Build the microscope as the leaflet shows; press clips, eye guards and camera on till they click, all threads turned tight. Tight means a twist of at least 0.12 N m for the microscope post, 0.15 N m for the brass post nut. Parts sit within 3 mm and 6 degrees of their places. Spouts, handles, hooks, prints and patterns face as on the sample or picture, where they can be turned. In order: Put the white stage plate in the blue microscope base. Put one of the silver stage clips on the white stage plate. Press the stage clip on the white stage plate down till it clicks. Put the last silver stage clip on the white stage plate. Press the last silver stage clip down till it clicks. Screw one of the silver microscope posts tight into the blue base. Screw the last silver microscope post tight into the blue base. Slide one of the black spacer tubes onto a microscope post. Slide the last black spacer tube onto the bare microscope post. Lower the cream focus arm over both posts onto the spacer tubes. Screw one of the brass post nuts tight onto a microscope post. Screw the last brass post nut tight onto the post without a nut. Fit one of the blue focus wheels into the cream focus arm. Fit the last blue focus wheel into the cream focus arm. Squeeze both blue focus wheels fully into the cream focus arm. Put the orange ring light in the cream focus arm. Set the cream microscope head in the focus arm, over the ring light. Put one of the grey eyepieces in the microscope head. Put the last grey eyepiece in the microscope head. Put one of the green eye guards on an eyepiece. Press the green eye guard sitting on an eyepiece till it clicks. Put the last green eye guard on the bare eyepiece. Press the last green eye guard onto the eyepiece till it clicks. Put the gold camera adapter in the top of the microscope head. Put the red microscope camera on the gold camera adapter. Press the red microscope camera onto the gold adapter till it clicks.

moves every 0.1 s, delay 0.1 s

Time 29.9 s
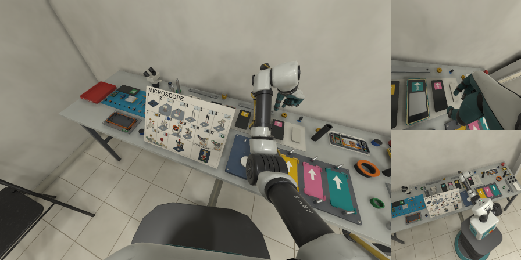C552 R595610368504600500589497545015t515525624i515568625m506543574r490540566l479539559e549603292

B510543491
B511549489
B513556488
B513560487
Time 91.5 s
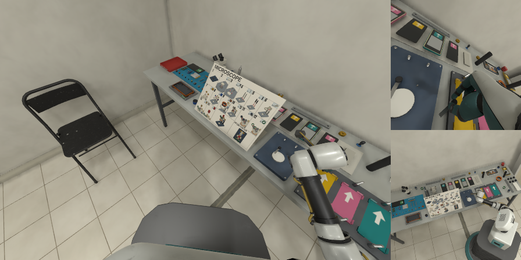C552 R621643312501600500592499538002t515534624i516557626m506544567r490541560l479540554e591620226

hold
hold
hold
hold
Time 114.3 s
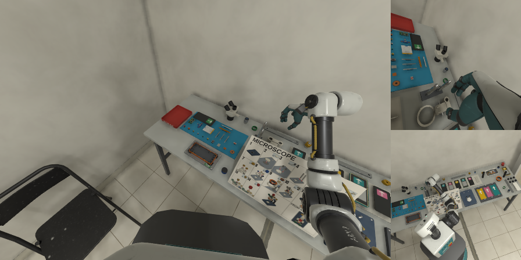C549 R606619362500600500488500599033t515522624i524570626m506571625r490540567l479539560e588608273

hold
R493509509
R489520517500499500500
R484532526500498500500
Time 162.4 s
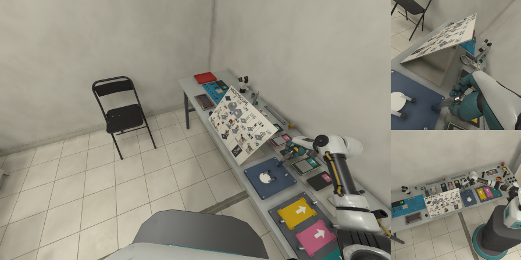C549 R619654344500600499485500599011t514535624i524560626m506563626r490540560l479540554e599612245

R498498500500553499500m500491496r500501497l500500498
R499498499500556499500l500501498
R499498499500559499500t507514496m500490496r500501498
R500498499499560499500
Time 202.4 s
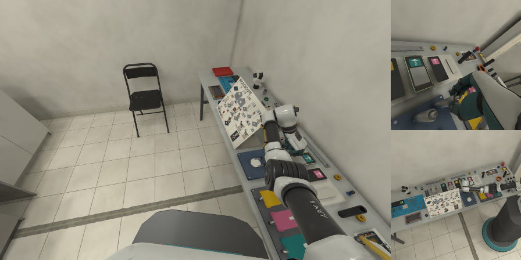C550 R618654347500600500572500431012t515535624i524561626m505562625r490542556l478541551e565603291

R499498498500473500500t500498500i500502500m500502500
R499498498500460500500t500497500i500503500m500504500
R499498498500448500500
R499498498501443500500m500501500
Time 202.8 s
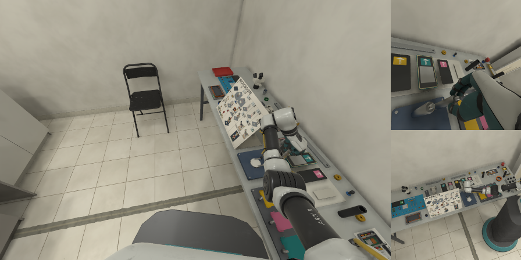C549 R619654347500600499593500463018t516531624i524564626m505564625r490542556l478541551e565614279

R499499498501440500500t500499500m500499500r500500501l500500501
R499499498500439500500t500499500r500500503l500500503
R499498499500439500500m501500500r500499504l500499503
R499498499500439500500t500499500r500498507l501498506
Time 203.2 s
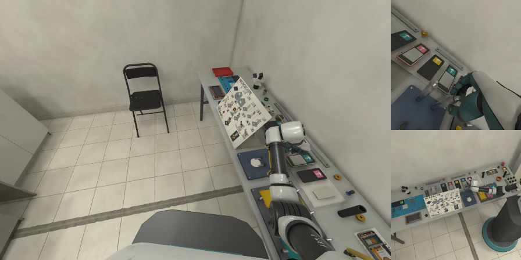C549 R619654347500600500596500530019t515530624i524565626m505564625r490542557l478541552e570622265

R499498499501440500500r500500504l501499503
R499498499501441500500r500500504l500500503
R500498499501443501500r500500502l500500502
R500498499500445501500r500499503l501499502
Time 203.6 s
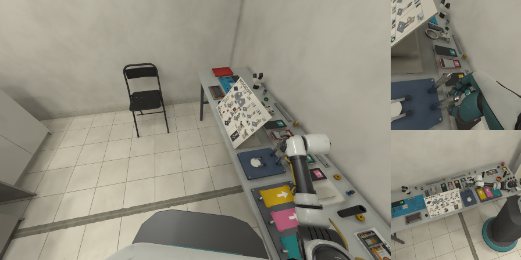C549 R619654347501600499546500589020t515530624i524565626m506565625r490541563l478540557e585621250

R500498500500448501500l501500501
R500497501500450501500l501500501
R500498500500449501500l500500501
R501498500500450501500
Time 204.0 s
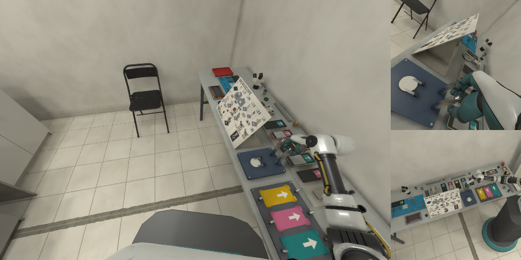C549 R619654347501600499478501598020t515530624i524565626m506565625r490540566l479539559e597612250

R500498500500451501500
R500497501500453501500
R499497500500459500500
R499497500500466500500
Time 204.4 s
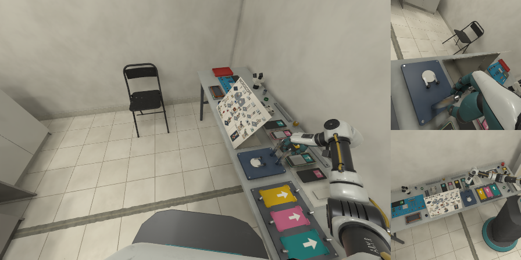C549 R620654347500600500419500559020t515530624i524565626m506565625r490540566l479539560e597600272

R498498498500474500500
R497497498500484500500
hold
hold
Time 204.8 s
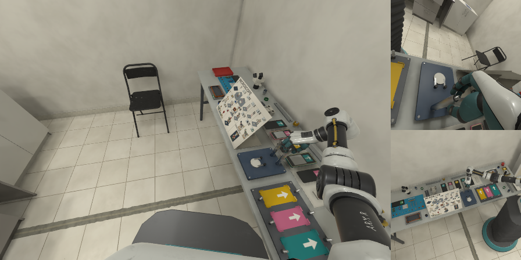C549 R619654347500600500405500532020t515530624i524565626m506565625r490540566l479539560e594592282

hold
hold
hold
R499498499500505499500t500505500i500494500m500496500
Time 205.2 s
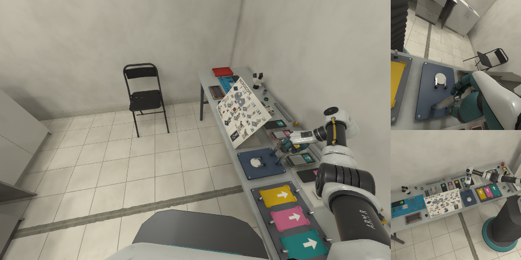C549 R619654347500600500405500532020t515530624i524565626m506565625r490540566l479539560e594592282

R499498499500511499500
R499498498500522499500t500505500i500493499m500496500
R499498497501530500500t500501500i499496499m499500500
R499498497501536500500t501507498i499494498m500498499r500500499l500500499
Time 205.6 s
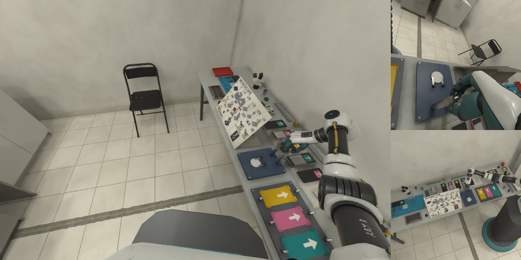C549 R620654347501600499416501554014t515532625i525561626m506562625r490540566l479539560e597601271

R499498498501540500500t502512496i498492498m500495498r500500497l501500497
R498498499501546500500t502516495i498490497m500491497
R498498499501549500500t502514495r500500497
R497498499501550500500r500500497l501500497
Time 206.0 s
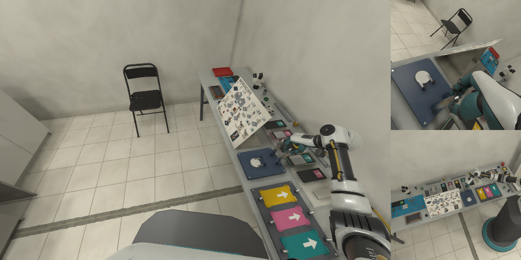C549 R619654347501600500459501591012t515534624i525561626m506562625r490540563l479539557e599610253

R498498499501551500500m499492496
R497498500501553500500r500500497
R498498500500554500500r500500497l500500498
R498498500500557500500
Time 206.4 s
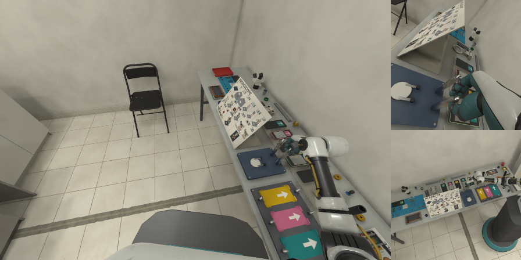C549 R619654347500600500526500597011t515534624i525560626m505561625r491540560l479539554e590619248

R499498500500559500500
R499498500500561500500m500493497r499501498l500501499
R499498500500561500500
R499498500499562500500
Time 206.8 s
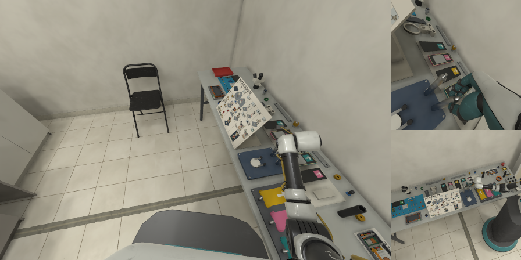C549 R619654347500600501581500559011t515534624i525560626m505561625r490540558l479540552e577624255

R499498500499562499500r500501499l500501499
R499498500499561499500t502511497i498492497m501495498
R499498500500560499500t502510497i498493497m501496498r500501499l500501499
R499498499500556500500r500501499l500501499
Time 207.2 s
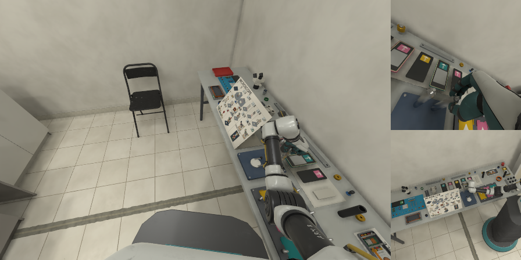C549 R619654347500600500596500473012t515534624i525560626m506561625r490541557l478541551e565615279

R499498499500550500500i498494498
R499498499500534500500r500502499
hold
R499498498500504500500t502510497
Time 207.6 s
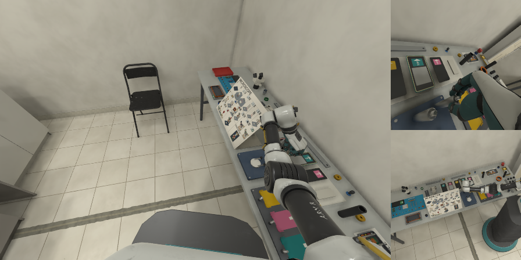C549 R619654347500600500572500431012t515534624i524561626m507562625r490543556l478542551e566603291

hold
hold
R499498499500495500500t501506498i499495499m500497499
R499498499500489500500t500501500i500499500m500499500
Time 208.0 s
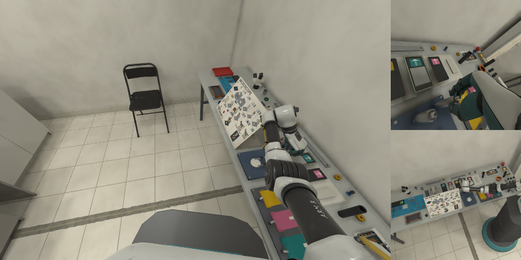C549 R619654347500600500573500432012t515534624i524561626m507562625r490543556l478542551e566603291

R499498498500474500500t500498500i500502500m500502500
R498498498500460500500t500497500i500503500m500504500
R498498498500449500500
R499498498500444499500i500502500m500502500
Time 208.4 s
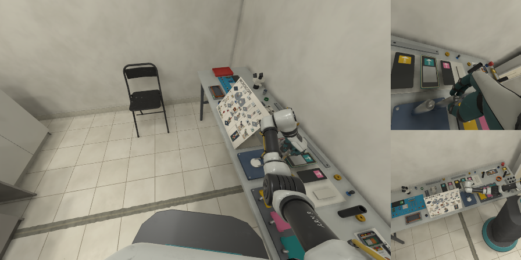C549 R619654347500600500593500463018t516531624i524563626m507564625r490543556l478542551e565611284

R499498498500441499500m500498500
R499498498500439500500t500499500m500498500r500499502l500499501
R499498499500439500500m500499500r500498506l501498505
R500498499500439500500i499500499r500498504l500498504
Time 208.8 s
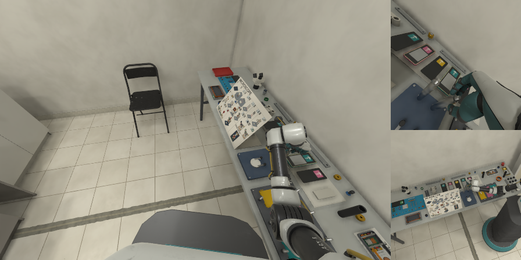C549 R619654347500600499588500548019t516530624i524565626m507564625r490542558l478541552e572623261

R499498499500439500500r500497504l501499506
R500498499500440501500r500498503
R499498499501443501500r500498503l501500504
R500498499501447501500r500500502l500500502
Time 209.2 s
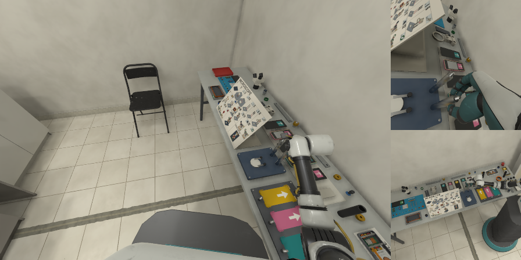C549 R619654347501600499528500596020t515530624i523565625m507564625r490539563l479540558e589619248

R500498499500449501500r500500502
R500498500500449501500r500501501
R500498500500449501500r500501501
R501498500500449501500r500501501
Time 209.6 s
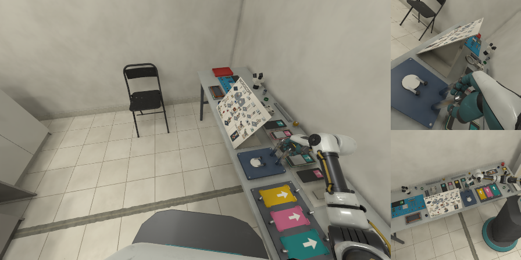C549 R619654347501600500470501595020t515530624i523565625m507565625r490540564l478539559e597613250

R501497501500450500500
R500497501500452500500
R498497500500459500500
R498498499500466500500
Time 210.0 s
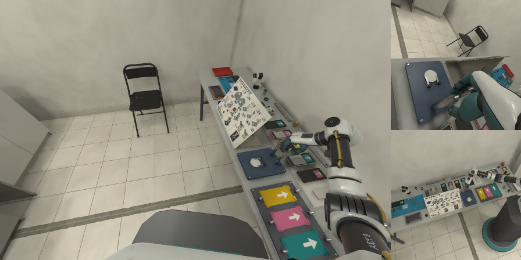C549 R619654347500600500416500554020t515530624i524565625m507564625r490540565l478539559e597601272

R498498498500474500500
R498497498500485500500
Rr500500501
hold
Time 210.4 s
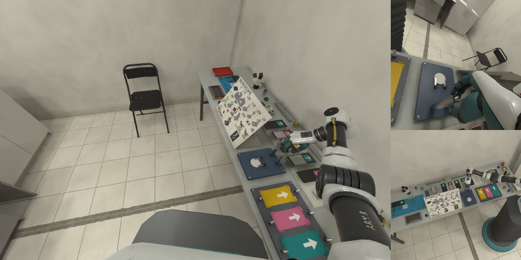C549 R619654347500600500405500532020t515530624i523565625m507564625r490540565l478539559e594593282

hold
R499498499500505499500t500504500i500496500m500496500
R499498499500511499500
R499498498500521499500i500496500m500496500
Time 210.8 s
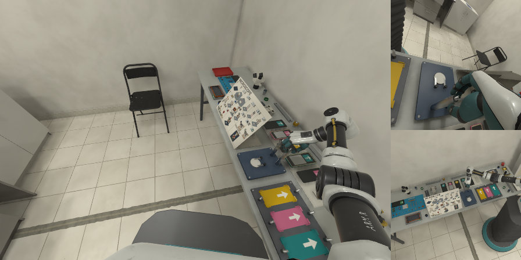C549 R620654347501600500407501538015t516532624i524563625m507562625r490540566l478539559e595595279

R499498497500530500500t500499500i500499500m499500500
R499498497500536500500t500505498i499498499m500498499r500500499
R498498498501541500500t501511496i499495498m500494497r500500497l501500498
R498498499501546500500t501515495i499493497m500492496
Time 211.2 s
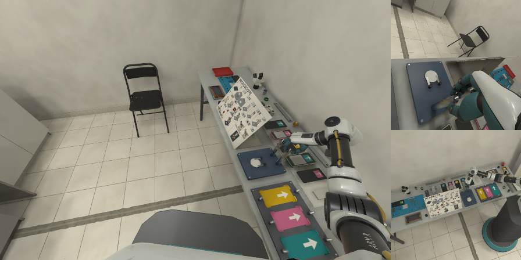C549 R619654347501600499432501573013t515534623i524562625m507563625r490540565l479539559e599606262

R498498499501549500500t501513496i499493498m499492497r500500497l501500497
R498498499501550500500r500500497
R498498499501551500500l500500498
R498498500501552500500r500500497l500500498
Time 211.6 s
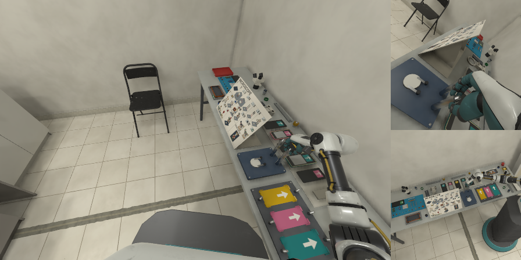C549 R619654347501600500490501600012t515535623i524562625m506562625r491540561l479540556e596614248

R498498500501555500500l500500498
R498498500500557500500r500500497l500501498
R498498500500560499500
R499499500500561499500r499501498l500501498
